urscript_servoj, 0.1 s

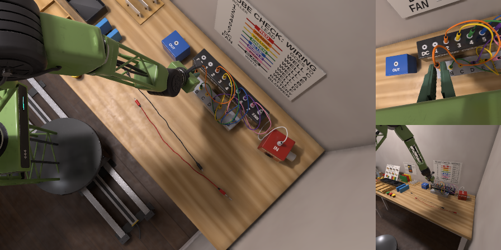R joints -5 40 116 114 20 -141, 880 147 161, 47 35 -81, 59 -80 0, 11. Torso joints 740. Camera 826 -223 1188, -1 17 -99, 99 -14 -3
servoj([-0.0888, 0.7006, 2.0265, 1.9875, 0.3433, -2.4680])
rq_move(229)
set_torso([0.740])

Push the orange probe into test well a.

servoj([-0.0956, 0.7220, 2.0506, 2.1663, 0.3739, -2.6293])
rq_move(255)
